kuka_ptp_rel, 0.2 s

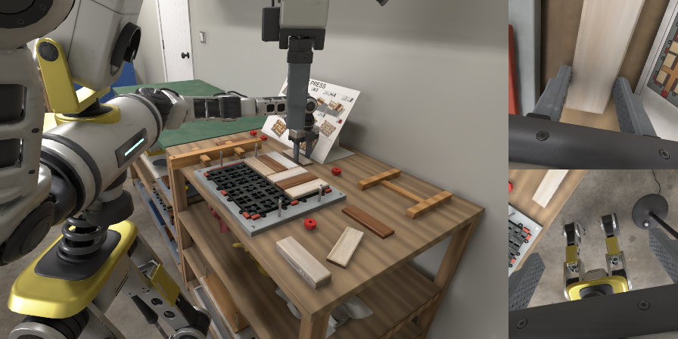R joints 152 15 -121 75 -32 101 -132, 394 -86 1258, 0 0 -100, 0 -100 0, 110. L joints 64 60 -54 44 72 -90 105, 465 591 871, 1 0 -100, 81 58 1, 45. Torso joints 392. Base. Camera 378 -479 1364, -8 88 -46, 99 10 2

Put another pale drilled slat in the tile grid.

R: PTP_REL {A1 0.10, A2 0.12, A3 0.01, A4 0.17, A5 0.01, A6 -0.04, A7 0.05}
L: PTP_REL {A1 1.60, A2 1.55, A3 0.49, A4 2.88, A5 -0.21, A6 -2.91, A7 -0.49}
L: GRIP(36.1)
